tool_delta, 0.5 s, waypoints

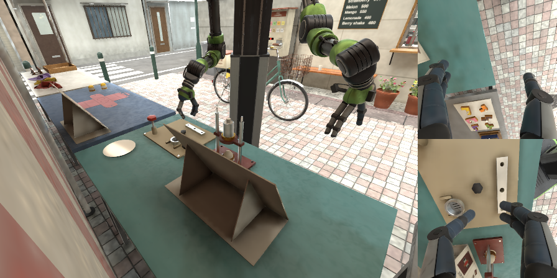R -125 427 963, -1 100 0, 76 1 65, 43, tips 0 -31 145, 12 30 147, -12 29 146. L 454 324 589, 0 100 0, 90 0 43, 126, tips 0 75 145, 12 -74 147, -12 -74 147. Base. Camera 1358, -2 52 85, 100 4 0

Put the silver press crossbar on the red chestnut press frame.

R498498501500500500499t500500500i500500500m500500500 L498499501500500500500 B453517498
